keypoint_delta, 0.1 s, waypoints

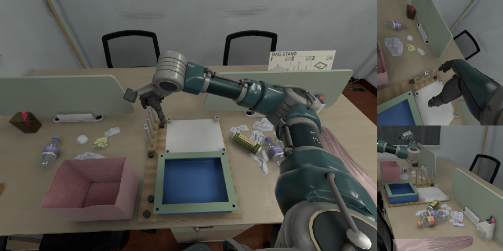R -122 394 404, -1 100 0, -66 -1 75, 90, tips 15 -6 124, 24 96 126, 6 100 125, -10 40 67, -22 39 60. Base. Head -24 49. Camera 1472, 0 76 65, 100 0 0

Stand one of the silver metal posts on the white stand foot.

R496506504495500514503499487t500507500i500492500m500492500r500500500l500500501 B500500500
